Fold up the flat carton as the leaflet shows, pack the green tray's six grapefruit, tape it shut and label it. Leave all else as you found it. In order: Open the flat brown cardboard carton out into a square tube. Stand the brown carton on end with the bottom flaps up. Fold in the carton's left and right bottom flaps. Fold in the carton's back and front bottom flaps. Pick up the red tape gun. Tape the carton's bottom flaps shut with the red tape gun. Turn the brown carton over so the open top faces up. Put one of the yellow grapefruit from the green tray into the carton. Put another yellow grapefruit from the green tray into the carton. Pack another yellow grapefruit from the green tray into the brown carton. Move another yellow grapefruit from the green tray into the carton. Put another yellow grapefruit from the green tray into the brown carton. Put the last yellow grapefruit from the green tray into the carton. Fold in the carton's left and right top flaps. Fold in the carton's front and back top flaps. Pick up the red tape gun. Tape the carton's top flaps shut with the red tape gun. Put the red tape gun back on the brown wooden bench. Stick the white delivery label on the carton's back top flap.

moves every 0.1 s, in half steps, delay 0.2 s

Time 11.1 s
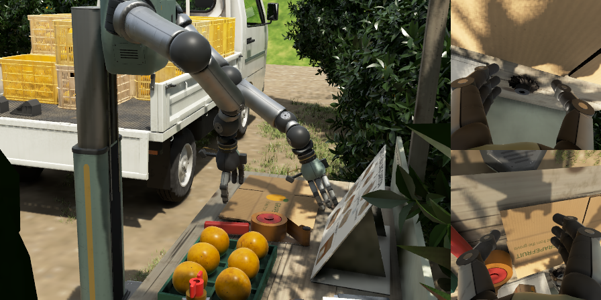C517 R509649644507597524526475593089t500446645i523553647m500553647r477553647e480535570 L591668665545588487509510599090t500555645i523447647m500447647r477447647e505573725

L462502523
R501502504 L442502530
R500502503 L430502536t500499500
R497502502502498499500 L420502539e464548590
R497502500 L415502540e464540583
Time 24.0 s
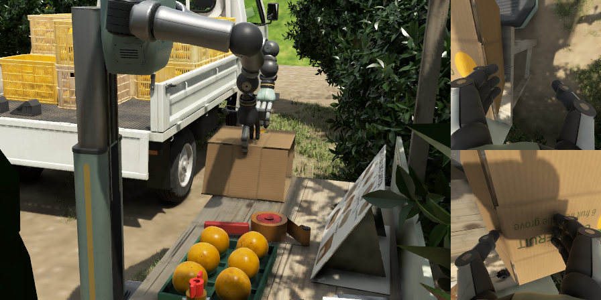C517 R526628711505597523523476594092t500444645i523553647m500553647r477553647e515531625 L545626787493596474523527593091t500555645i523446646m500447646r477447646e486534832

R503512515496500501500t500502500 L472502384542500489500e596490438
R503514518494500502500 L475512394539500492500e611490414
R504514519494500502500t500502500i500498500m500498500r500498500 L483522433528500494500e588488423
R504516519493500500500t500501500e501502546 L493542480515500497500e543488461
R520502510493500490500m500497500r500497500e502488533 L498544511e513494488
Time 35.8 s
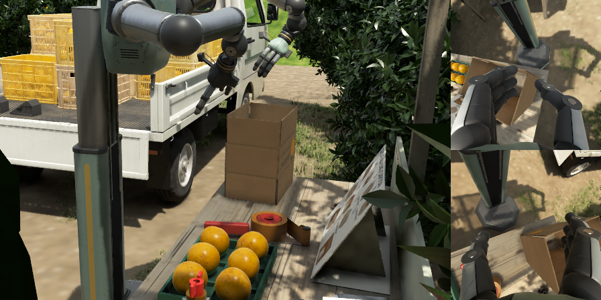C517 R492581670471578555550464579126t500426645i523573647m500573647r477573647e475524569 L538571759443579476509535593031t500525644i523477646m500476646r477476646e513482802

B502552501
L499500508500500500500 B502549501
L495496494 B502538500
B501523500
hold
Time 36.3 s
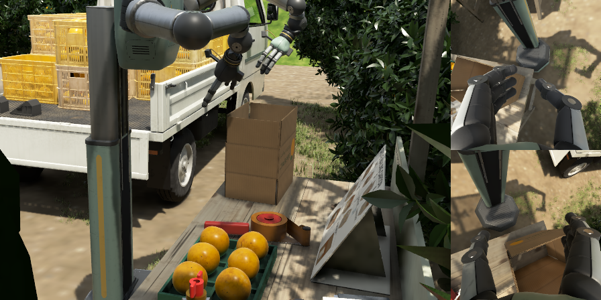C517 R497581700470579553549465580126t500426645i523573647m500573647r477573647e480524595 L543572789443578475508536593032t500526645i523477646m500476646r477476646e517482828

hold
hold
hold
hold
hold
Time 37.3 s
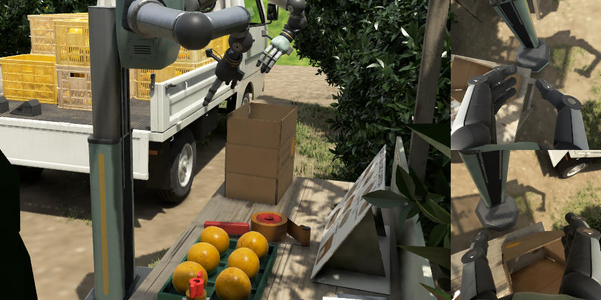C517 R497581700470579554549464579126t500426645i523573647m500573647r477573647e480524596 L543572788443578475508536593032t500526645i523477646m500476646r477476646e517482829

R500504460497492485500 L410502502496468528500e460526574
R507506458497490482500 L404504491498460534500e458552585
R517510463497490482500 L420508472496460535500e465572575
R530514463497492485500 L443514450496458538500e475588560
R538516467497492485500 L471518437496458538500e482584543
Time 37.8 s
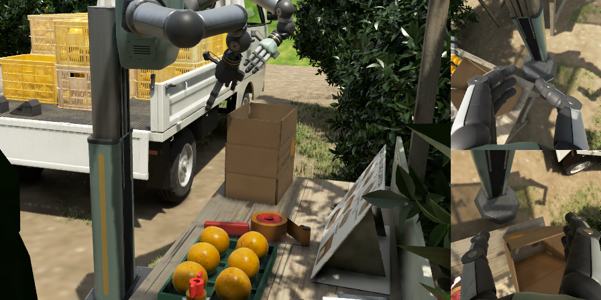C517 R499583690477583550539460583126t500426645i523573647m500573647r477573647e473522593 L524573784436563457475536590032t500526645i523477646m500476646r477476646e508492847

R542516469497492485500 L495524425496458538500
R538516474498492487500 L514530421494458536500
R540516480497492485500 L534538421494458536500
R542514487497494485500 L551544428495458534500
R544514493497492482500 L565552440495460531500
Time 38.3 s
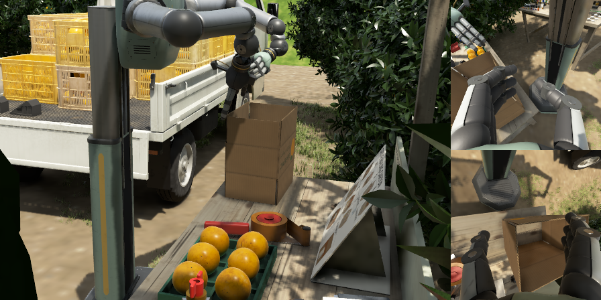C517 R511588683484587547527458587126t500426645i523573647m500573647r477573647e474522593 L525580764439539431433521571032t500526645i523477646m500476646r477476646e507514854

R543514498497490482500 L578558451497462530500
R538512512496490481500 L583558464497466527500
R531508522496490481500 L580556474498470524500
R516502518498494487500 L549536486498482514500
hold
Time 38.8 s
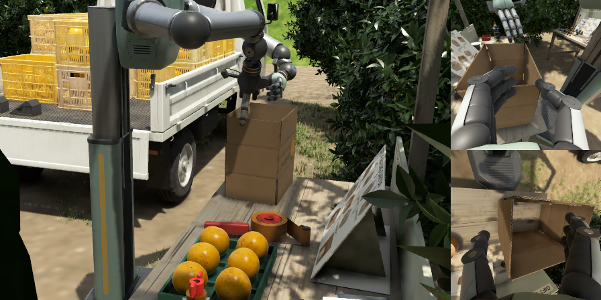C517 R523592684495590543512458590126t500426645i523573647m500573647r477573647e479524596 L545594751456523413411500545032t500526645i523477646m500476646r477476646e512534847

hold
hold
hold
R500500500
R500502500 L502502499
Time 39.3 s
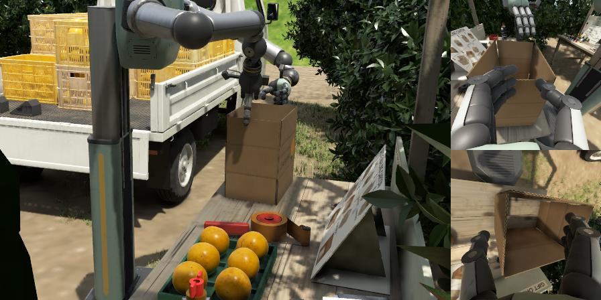C517 R523592685497590543510458590126t500426645i523573647m500573647r477573647e480524596 L547596751458521412410499543032t500526645i523477646m500476646r477476646e512536846

R500502500 L503502498
hold
hold
R498498504 L496498498
R505498524 L490498483
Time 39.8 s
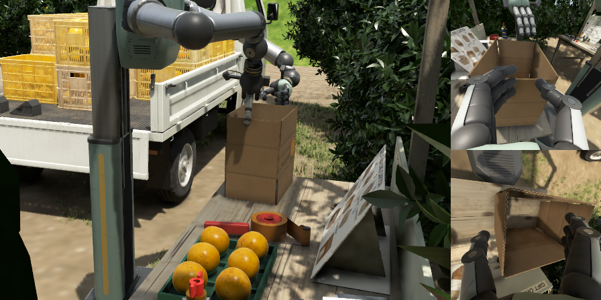C517 R524592685497590543511458590126t500426645i523573647m500573647r477573647e480524596 L548596750458521412410499543032t500526645i523477646m500476646r477476646e513536845

R511498546 L481500464499498498500
R514504557 L479506454e501510494
R516512555e548504539 L479512451e512512486
R514522549498498501500 L480520453e510522480
R513530548496498501500 L480528455
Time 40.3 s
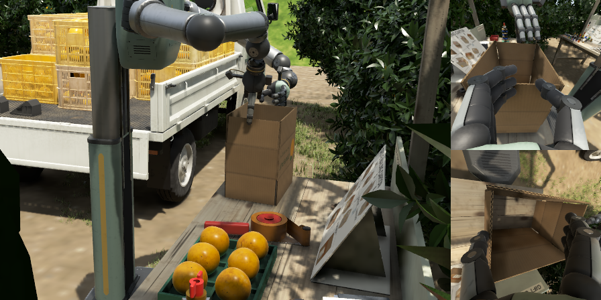C517 R527593696496591542511458590126t500423644i523573647m500573647r477573647e490525603 L544598741459521411409500542032t500526645i523477646m500476646r477477646e513539844

R512538543488498504500t500503502 L484536465
R507542537479498508500t500504502e569490578 L491538477
R504544532470496510500e573472593 L495540489r500498501
R503544528467496509500t500505502e566472600 L496538498
R501546522467496509500t500505502e557474605 L496528501r500497502
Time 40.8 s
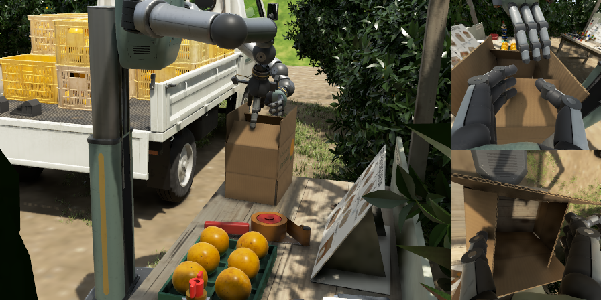C517 R530603706490596526510475596126t500423644i523573647m500573647r477573647e508523622 L542606733459521411409500542032t500526645i523477646m500476646r477478646e515545840

R499544516471496508500t500506503e546472597 L499514506503500500500
R498542511481496509500e531480576 L515498524
R499538506490498507500e518488551 L533482542504498499500
R497536500496500505500t500505502e508498531 L553474548509494496500r500500499
R497534500500500503500e506504518 L563480548514490495500r500501499
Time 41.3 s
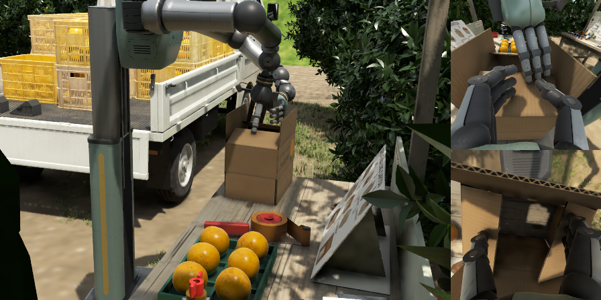C517 R531613711481598502508499600126t500426646i523573647m500573647r477574646e519516645 L545608739459522411409500542032t500526645i523477646m500476646r477475648e515544839

R496534498500500503500 L565484544515488494500
R496528495t500501500 L560486541515488494500
R498516497t500500499r500499500 L536488526509492496500
Rt500499499 L510496507
Rt500499499
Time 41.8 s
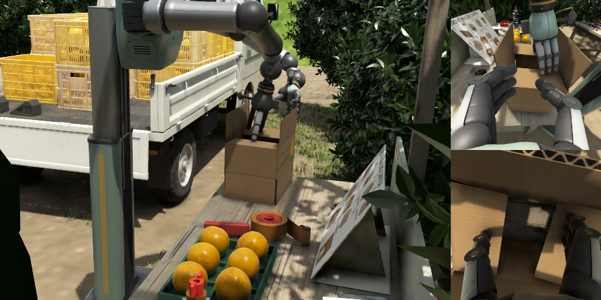C517 R531619711479598502508500600126t500428646i523573647m500573647r477573646e519517648 L561604750469535411405500533032t500526645i523477646m500476646r477476647e516536841

R495504496t500499500
Rt500498500
Rr500499501
L495498496
Rt500499499 L493498498
hold
Rt500498499 L498498497
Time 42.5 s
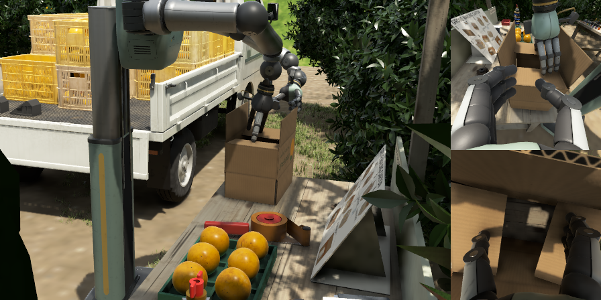C517 R531619711480598502508500600126t500426646i523573647m500573647r477573647e519517648 L561604750469535411405500533032t500526645i523477646m500476646r477476647e516536842

hold
hold
L533498478501500502500
L567498456502500503500
L560498439
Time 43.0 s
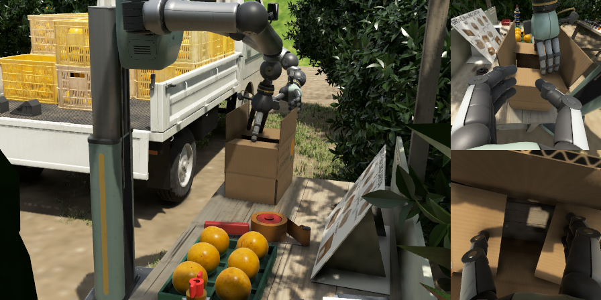C517 R531619711480598502508500600126t500425645i523573647m500573647r477573647e519517648 L562605750469535411405500532032t500526645i523477646m500476646r477476647e518537839

L529500442501500502500
Rr500499500 L505498449
L489496458
Rt500501500 L483496463
L485498466
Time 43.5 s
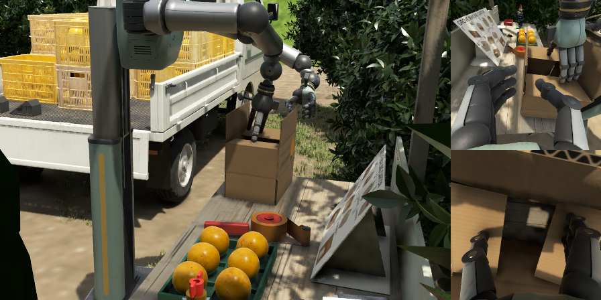C517 R531620711480598502508500600126t500425645i523573647m500573647r477573647e519517648 L573605735468535412406498533032t500526645i523477646m500476646r477476647e526539826

L491500477
Rt500501501
hold
Rt500501501
Rr500498501
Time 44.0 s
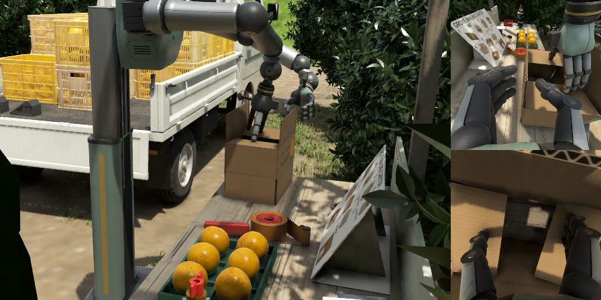C517 R531620711479598502508500600126t500425645i523573647m500573647r477574646e519517648 L570605730469535412406498533032t500526645i523477646m500476646r477476647e526540825

hold
Lt500497500i500503500m500503500r500504500
Rt500502500 Lt500495500i500504500m500505500r500505500
Lr500505500
Lt500495500i500504500m500505500r500505500
Rt500502501 Lt500495500i500504500m500505500r500505500
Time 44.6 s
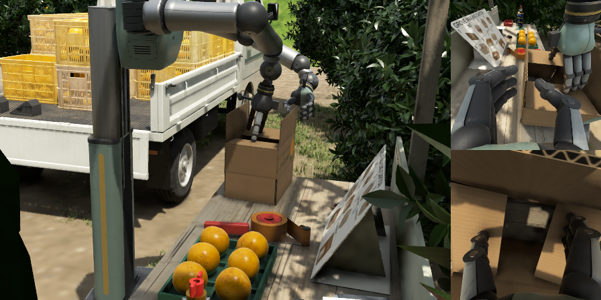C517 R531620711480598502508500600126t500425645i523573647m500573647r477574646e519517648 L570605730469535412406498533026t500523645i523479646m500479646r477479647e526540825

Rr500497501 Lt500495500i500504500m500505500r500505500
Lt500495500i500504500m500505500r500505500
Lt500495500i500504500m500505500r500505500
Lt500495500i500504500m500505500r500505500
Lt500496500i500504500
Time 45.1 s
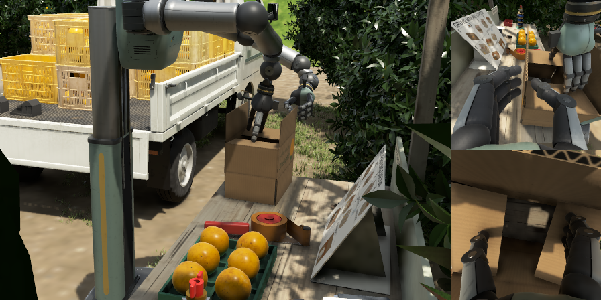C517 R531620711480598502508500600126t500425645i523573647m500573647r477574646e519517648 L570605730469535412406498533012t500516645i523485646m500486647r477486647e526540825

Li500504500
Rr500497501 Lt500497499i500501500m500502499r500502499
Rt500503501 Lt500499500m500501500r500501500
Li500501500
Lt500499500i500501500r500501500
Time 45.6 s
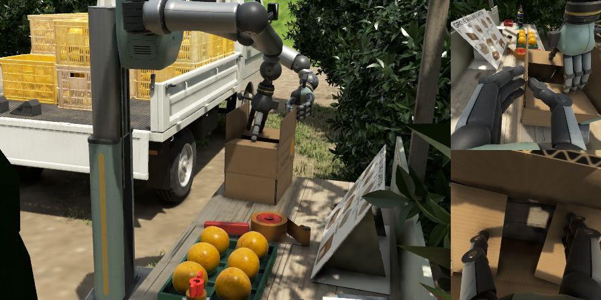C517 R531620711480598502508500600126t500425645i523573647m500573647r477574646e519517648 L570605730469535412406498533003t500511645i523489646m500491646r477491647e526540825

Rt500503502r500496502 L488500501496500488500t500495498i500503499m500502499r500503499
L474502504488500464500e473500544
L463506510484500447500t500497499i500501500
L459510512481500444500t500499500
R498504497 L461514511481500447500r500501500
Rr500496501 L463518510481502447500m500502500
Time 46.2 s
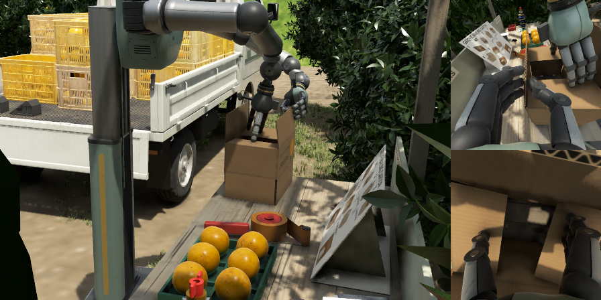C517 R531620711479598502508500600126t500426646i523573647m500573647r477573647e520517648 L565605732480533408411533531001t500509644i523488647m500490646r477492646e518541837

Rt500502500 L468520506483502450500i500504499
L471522504485500456500t500501500
L474524504488500459500m500502499
L475524503488500464500i500505498
R499474496 L480522503490500470500t500502501i500506498r500498500
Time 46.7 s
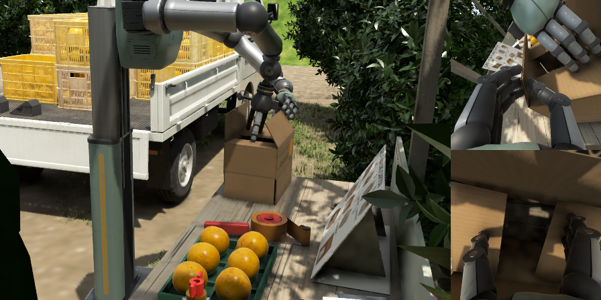C517 R531620711479598502508500600126t500426645i523573647m500573647r477573647e520517648 L558609734493524403435573523003t500509644i523485648m500489647r477492647e509546845

R499424496e495432496 L484520502492500476500i500507498
R498384497t500499500e488396494 L488516501496500481500i500508498m500503499
R496372498r500501500e480394497 L487516502496500481500i500509498
R478392507496504495500r500503499e480412503 L488514501495500484500i500511497m500504499e502510493
R448422521489510488500e482420523 L490512500497500490500i500511497
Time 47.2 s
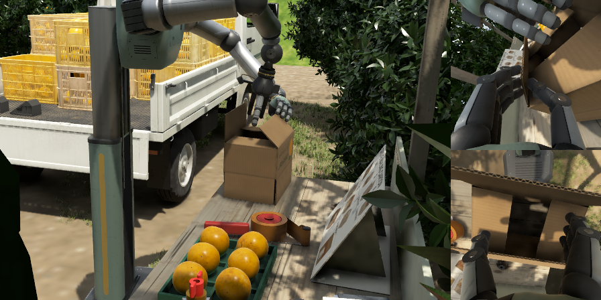C517 R531598711480598502508500600126t500426645i523573647m500573647r477570648e517499647 L555612735497517401454587516005t500511645i523485648m500488647r477490647e506550846

R419458535483516480500e492442550 L494508499499500496500i500511497m500504499
R394480548478522474500e497448587 Li500511497
R386498551477524472500e495452622 L496506501502500499500i500510496m500503499
R394510548477524472500e490464646 Li500510496
R426530531485520479500e489488624
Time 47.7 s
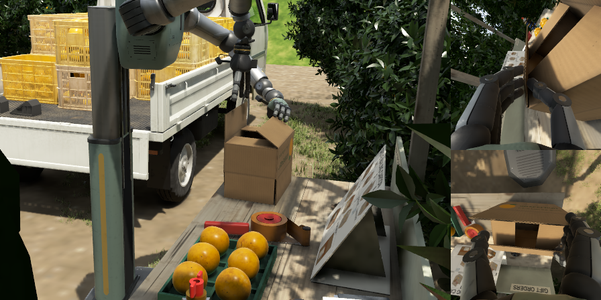C517 R509587721499599487524513596126t500425645i523573647m500573647r477573647e514481665 L555613735498515401458590514002t500511645i523490647m500491646r477490647e507550846

R475560510493510490500
R522562489
R552538477500502500500
R566516474 Li500509496m500501500
R567516476
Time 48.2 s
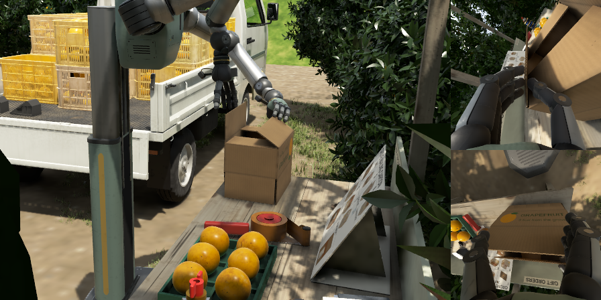C517 R506599724507597478535518592126t500425645i523573647m500573647r477573647e515485681 L555614735498515401458590514002t500511645i523491647m500492646r477490647e507550846

R562526477e507514480
R558542478 Lm500501500
R549552482 L494504499i500501500r500501500
R534554485r500498501 Li500494502m500505498
R519544491 Li500493503r500503499
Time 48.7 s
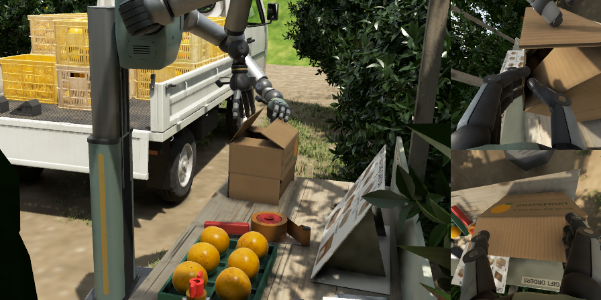C517 R521607718508598480534517593126t500425645i523573647m500573647r477575646e517490676 L555614735499515401459590515006t500511645i523498644m500488648r477488647e507550846

R506524495r500497502 Lm500506497
Rr500496502 Li500497501r500504499
R498504497 Lm500507497
Lm500508497r500504499
R499504496497502502500r500496501
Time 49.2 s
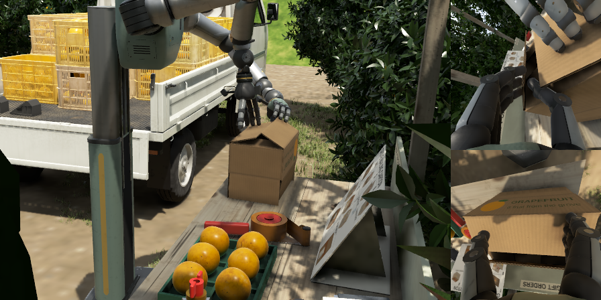C517 R524612718508598480534516593126t500425645i523573647m500573647r477575646e519493676 L555614735499515401459590515006t500512645i523491647m500488647r477489647e507550846

R502504496t500503500i500496500m500496500r500495501 L500502497501500504500t500503499i500496500m500504497r500501498
R504504495t500507500i500493500m500493500r500492501 L507500500503500508500t500508499i500493500m500500497r500496498
R505504494t500509500i500490500m500491500r500489501 L512500503504498509500t500512499i500490500m500495497r500491498
R508504494497500502500t500510500i500490500m500490500r500486501 L516498505504498509500t500513500i500491500m500494498r500490499
R508504494t500509500i500490500m500490500r500485502 L516498515504498509500t500506500m500496498r500491500
R505502494t500507499i500490499m500490499r500485501 L518498534503500508500r500496501
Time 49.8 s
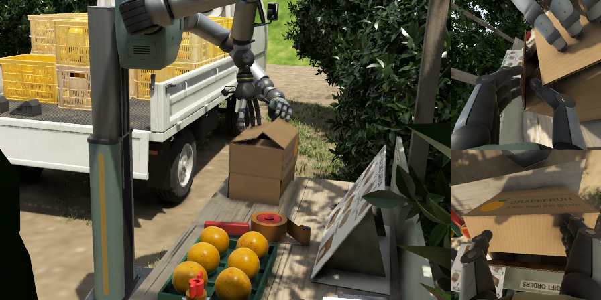C517 R525613717508598481533516593114t500433646i523564647m500565647r477571645e519494675 L557613735499517401455588515021t500520644i523483646m500481646r477483645e507550845

R505502494t500506499i500489500m500489500r500485501 L517498550502500506500t500499500r500500501
R505502494t500505499i500489500m500489500r500485501 L517498554m500503500
R493480498t500506500i500489500m500489500r500486501 L513486542501500502500m500501501
R475442503t500507500i500489500m500489500r500485501e485456503 L509468526501500502500m500500502
R460412507t500508500i500488500m500488500r500486501 L503454515
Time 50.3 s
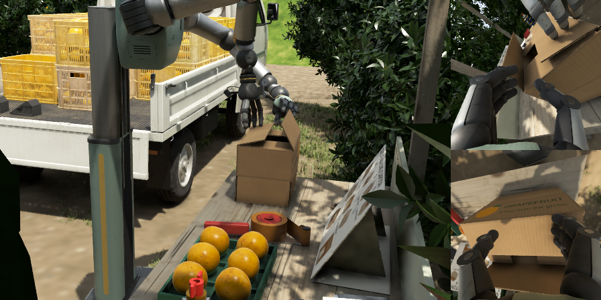C517 R527612717508598480533516593087t500443645i523548647m500548647r477555646e518492674 L562613746498519402450585517027t500523644i523478647m500479645r477479646e506547848

R457402509498500501500t500509500i500488500m500488500r500488500 L501450514
R466416508t500510500i500490500m500489500r500489500 L501440512
R482444503t500510500i500495500m500495500r500489500 L501424504
R497464500t500510500i500497500m500496500r500495500 L499414498e490458520
R500470497t500510500i500498500r500496500 L499408498
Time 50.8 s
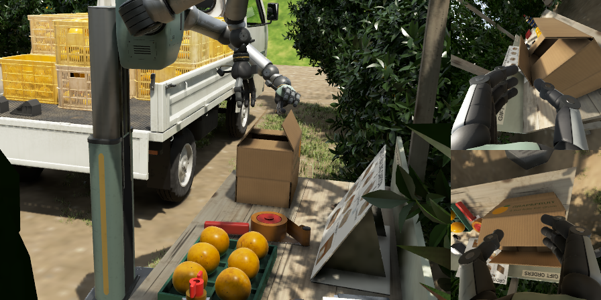C517 R519591719508598480533517593060t500454645i523531647m500532647r477535647e513478672 L564599751498519402449584517027t500523644i523478647m500479647r477479646e502539854

R499468498t500511500 L499406498
R496468498t500503500i500497500m500497500r500497500 L496406498
R496476498t500509498i500494499m500494499r500493499 L495428496
R496490498t500503500i500501500m500501500r500499500 L496468498
Rt500504499i500499500m500500499r500499500
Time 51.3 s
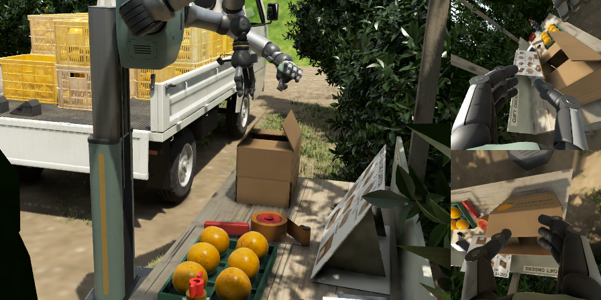C517 R519582719508598479533517593045t500466645i523528647m500528647r477529647e510473670 L564575751498519402449584517027t500523644i523478647m500479647r477479646e498530859

Rt500501500i500503500m500503500r500503500
Rr500502500
L496498498
hold
R493498498 L494496499
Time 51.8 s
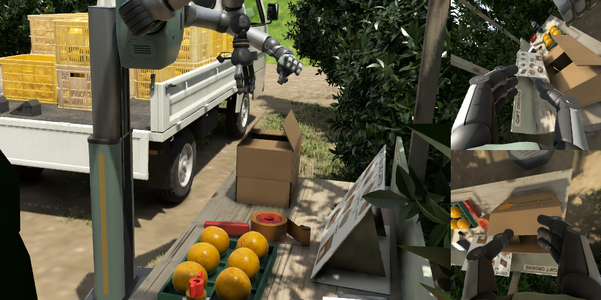C517 R520582719507598479533517593041t500470644i523529646m500528646r477529646e510473670 L564573751498519402449584517027t500523644i523478647m500479647r477479646e498530859

R492498496
R495498496
L498498497
hold
hold
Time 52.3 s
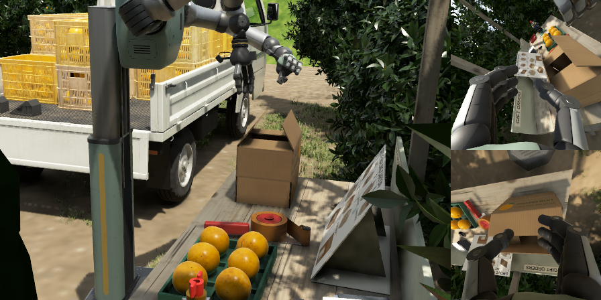C517 R519582719507598479533517593041t500470644i523529646m500529646r477529646e510473670 L564573751498519402449584517027t500523644i523478647m500479647r477479646e498529860

B500496500
B499487500
B498475501
B497463501
B496452500
B496445500
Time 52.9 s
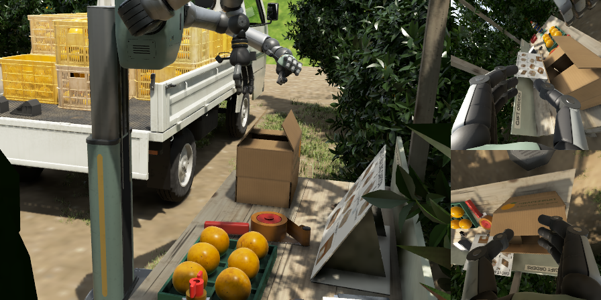C517 R518582713507597479533518593041t500470644i523529646m500529646r477529646e508473660 L562573745498518402449584517027t500523644i523478647m500479647r477479646e496529850

B496439501
B495436501
B495436501
B496439501
B496442500
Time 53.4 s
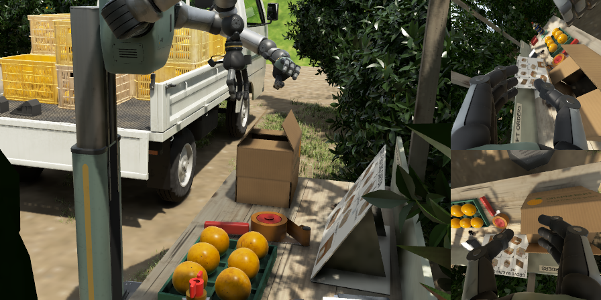C517 R511582680507598479533517593041t500470644i523529646m500529646r477529646e502473628 L556573712498519402449584517027t500523644i523478647m500479647r477479646e489529818

B496448500
B497457500
B498467501
B498477500
B499489500
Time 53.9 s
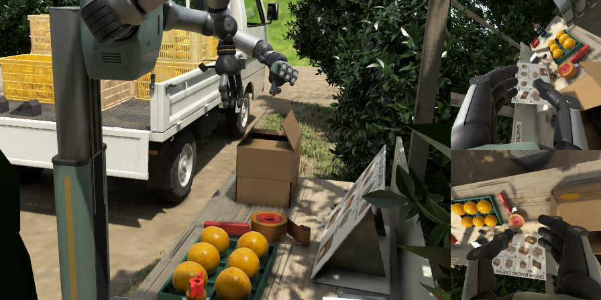C517 R505582651508598480533517593041t500470644i523529646m500529646r477529646e497473602 L550572684499519402449584517027t500523644i523478647m500479647r477479646e483529792

hold
hold
hold
R498498497
hold
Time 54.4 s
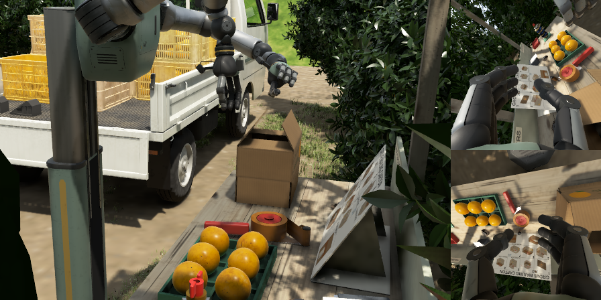C517 R505582649507598479533517593041t500470644i523529646m500529646r477529646e496473600 L550573681499519402449584517027t500523644i523478647m500479647r477479646e483529789

hold
hold
hold
hold
R498500497504476505500 L497498500t500501500i500499500m500498500r500498500
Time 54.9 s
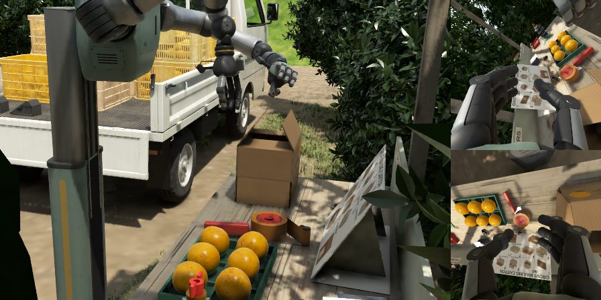C517 R505582648508598479533517593041t500470644i523529646m500529646r477529646e496473599 L549573680499519402449584517027t500523644i523478647m500479647r477479646e483529789

R499504491508452511500 L496496495t500505500i500495500m500495500r500495500
R499508486509442513500 L497494492t500508500i500492500m500492500r500492500
R500512483508442511500 L498494494t500511500i500490500m500490500r500490500
R500516483507440510500e500504463 Lt500512500i500489500m500489500r500489500
R501518482509442509500e497504462 L497496500t500512500i500488500m500488500r500488500
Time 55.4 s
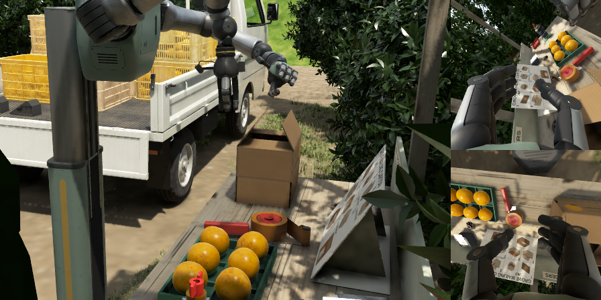C517 R505583646506599487498513599041t500470644i523529646m500529646r477529646e496474591 L549572680499519402449584517038t500528645i523473647m500473647r477473646e483529789

R503524478509442506500 L497494500t500512500i500488500m500488500r500488500
R503528473508442504500 Lt500513500i500488500m500488500r500488500
R503532470507442502500 L498496497t500513500i500488500m500488500r500488500
R505534466507440502500 L498496497t500513500i500488500m500488500r500488500
R505538466507440502500e500520463 L498496497t500512500i500488500m500488500r500488500
